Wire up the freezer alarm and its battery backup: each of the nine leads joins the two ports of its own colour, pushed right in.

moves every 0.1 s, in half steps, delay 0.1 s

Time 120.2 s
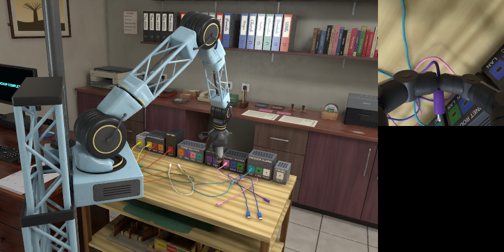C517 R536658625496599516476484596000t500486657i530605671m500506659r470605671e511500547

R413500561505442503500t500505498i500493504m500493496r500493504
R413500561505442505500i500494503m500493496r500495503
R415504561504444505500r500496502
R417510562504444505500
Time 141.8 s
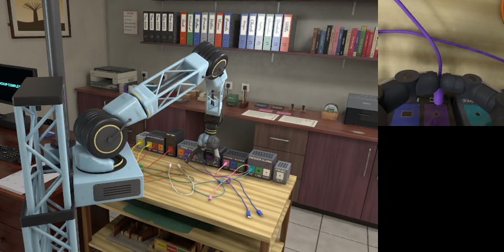C517 R528675646490599505408489538000t500487658i530595676m500509660r470595676e521526560

R496498495505504496500i500506497r500507497
Ri500506497r500507497
Ri500506497m500495498r500505497
Rr500503498
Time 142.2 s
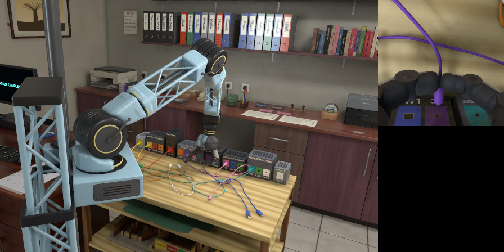C517 R528675646492599507409489540000t500487658i530601673m500509660r470602673e520524560

Ri500504498r500503498
hold
Ri500502499r500502499
R498498499i500501499r500502499
hold
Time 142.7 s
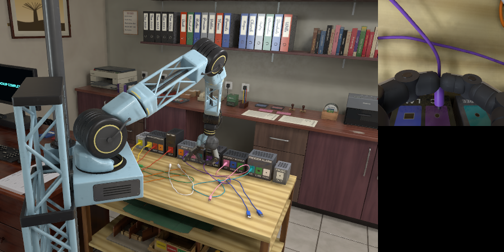C517 R528675646491599507409489540000t500487658i530606671m500508661r470605671e520524560

hold
R500500500
hold
hold
R509494510489500505500
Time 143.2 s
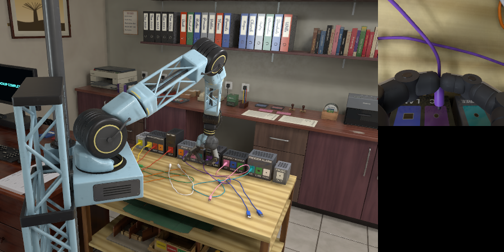C517 R527675645491599507409489540000t500487658i530606670m500508661r470606670e520524560

R516492521478500510500
R515498523482500509500
R508506514i500499501m500495497r500499501
Ri500497502r500497501
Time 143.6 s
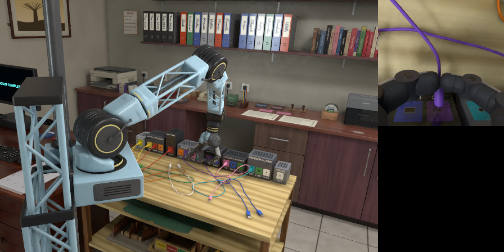C517 R530674649486599497409489541000t500487658i530606670m500508660r470607670e521531564

Ri500499501m500496498r500498501
Rr500500499
R500500500i500502499r500502499
R500500500r500502499
R501502502
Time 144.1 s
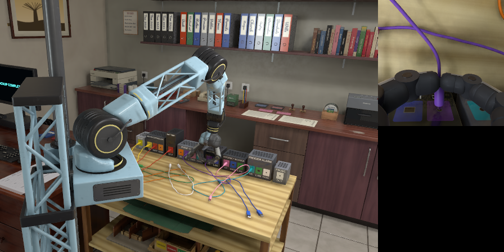C517 R530674649487599497409489541000t500487658i530606671m500508660r470606671e521532564

R501502502
R501504504
R504506507
R505504509504498499500
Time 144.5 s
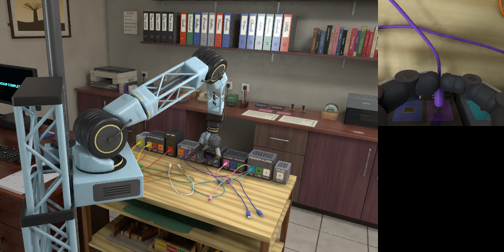C517 R530675650486599497409489541000t500487658i530606671m500508660r470606670e521533565

R506500509508496498500
Ri500499500m500494497r500499501
R504498505504498499500t500504498i500497501r500496502
Ri500495503m500493496r500494503
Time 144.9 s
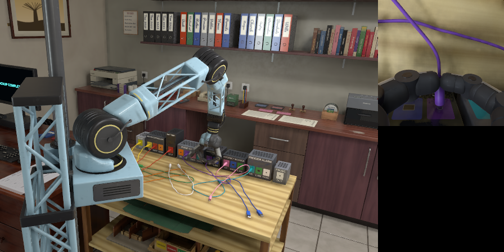C517 R531675651487599499409489539000t500487658i530606671m500509661r470606670e521532564

Rt500505497i500492504m500492495r500494503
Rt500507496i500495503m500489493r500496502
R501498510502500499500t500512493i500499500m500481487r500499500
R502500514504500499500t500517489i500501500m500474480r500499500
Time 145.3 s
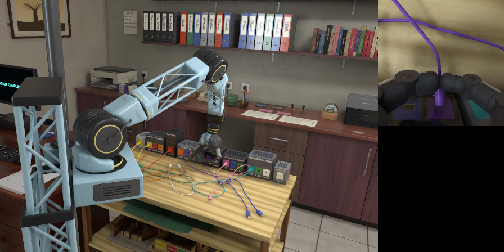C517 R531676651488599500408488538000t500487658i530599674m500508661r470600674e521532564

R502498516505498496500i500499500m500473480r500498501
R503494518505498496500t500517488i500497502m500472479r500497502
R503492520i500496502r500497502
R506492521i500497501r500497502
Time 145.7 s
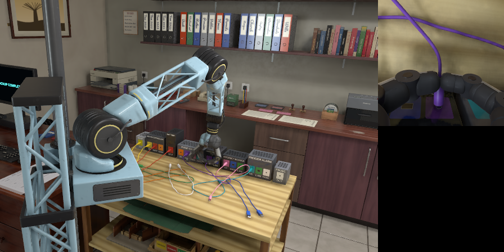C517 R531676651489599502408489538000t500487659i530598675m500508661r470598675e521532564

R507492525
R507492527
R510492530
R511492532
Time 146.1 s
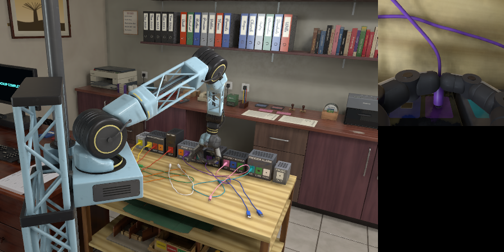C517 R531676652489599502408489538000t500487659i530595676m500508661r470595676e521532564

hold
hold
R506492521
R501494510
